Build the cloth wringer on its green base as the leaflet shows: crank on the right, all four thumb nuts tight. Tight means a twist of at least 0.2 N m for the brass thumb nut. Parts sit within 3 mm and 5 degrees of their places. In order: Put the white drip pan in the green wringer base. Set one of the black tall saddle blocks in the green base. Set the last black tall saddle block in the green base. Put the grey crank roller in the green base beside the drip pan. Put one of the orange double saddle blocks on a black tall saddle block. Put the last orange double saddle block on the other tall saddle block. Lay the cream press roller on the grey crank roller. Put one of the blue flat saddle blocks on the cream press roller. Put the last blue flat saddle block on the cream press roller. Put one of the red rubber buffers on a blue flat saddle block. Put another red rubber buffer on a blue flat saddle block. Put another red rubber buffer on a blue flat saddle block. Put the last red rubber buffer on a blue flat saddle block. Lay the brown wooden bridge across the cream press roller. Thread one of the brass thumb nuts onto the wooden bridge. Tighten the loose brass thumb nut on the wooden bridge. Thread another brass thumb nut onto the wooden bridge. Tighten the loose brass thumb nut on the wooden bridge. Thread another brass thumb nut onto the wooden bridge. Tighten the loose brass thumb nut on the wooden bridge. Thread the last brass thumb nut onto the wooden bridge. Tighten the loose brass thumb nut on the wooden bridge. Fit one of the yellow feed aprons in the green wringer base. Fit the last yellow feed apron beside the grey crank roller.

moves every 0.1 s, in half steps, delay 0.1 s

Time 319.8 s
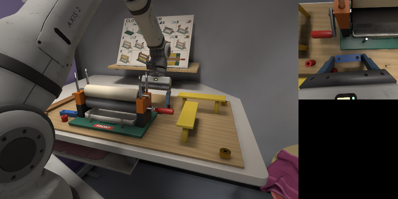C522 R501573397486590459404498528083e477461356

hold
hold
R500496500
R500488500
R500478500
R500460500
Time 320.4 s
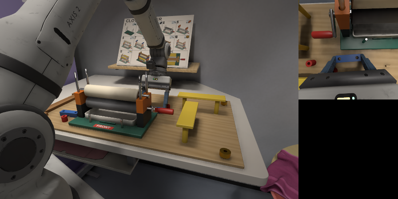C522 R501573397486590459404498528075e476461356

R501444498
R499440498
R499448498
R500464500
R500478500
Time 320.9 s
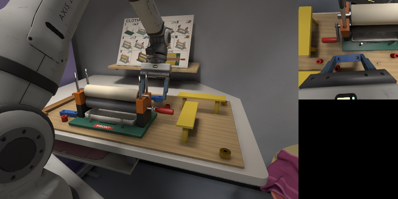C522 R501560397486590460404498528075e474456351

R500490500
hold
hold
R500486500
R496468499500498500500
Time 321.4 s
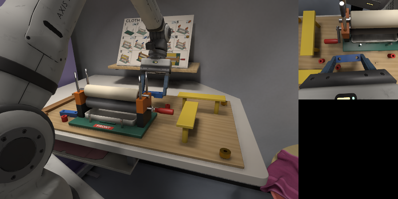C522 R501557397486590459404498528075e473455350

R480454497502486501500
R458448493500472500500
R434448491501454498500
R416452488498440499500
R404456487498432499500
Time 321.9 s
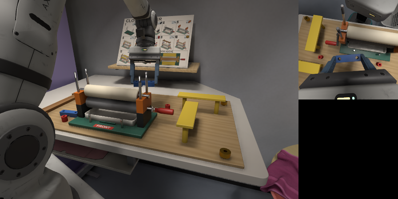C522 R491545396497591458400498503075e466449344

R401456490500430500500
R401454490500430500500
R401454490499430502500
R401456490498430501500
R403456491498430499500
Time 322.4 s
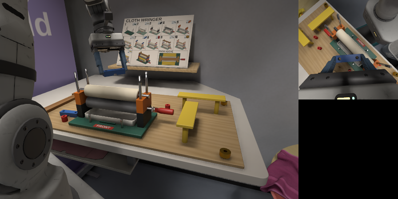C522 R465533393523590464418498442075e449441331

R408460494500436500500
R417464495500444500500
R433470497499454502500
R447476496499464502500
R466486497500476500500
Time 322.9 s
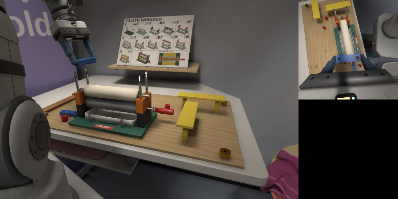C522 R444524392538590480458498409075e441437319

R480492499500484500500
R491496502
R498498501
hold
hold
hold
